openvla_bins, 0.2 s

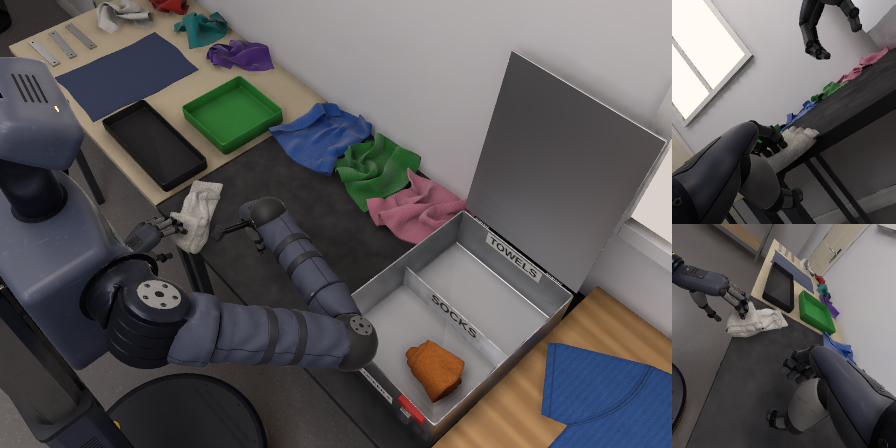R -182 32 1429, 2 61 79, -40 -72 57, 50, tips 15 14 124, 21 80 125, 4 79 125, -13 80 121, -28 82 109. L -399 48 1566, 48 5 88, -49 84 22, 60, tips 15 -9 124, 21 -84 125, 4 -84 125, -12 -85 121, -28 -87 109. Base. Camera 2062, -1 -61 -79

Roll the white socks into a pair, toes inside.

128 128 128 128 128 128 134 128 128 128 128 128 128 128 128 128 128 128 128 128 128 128 130 129 131 144 139 119 158 128 128 128 128 128 128 128 128 128 128 128 128 128 128 128 128 128 128
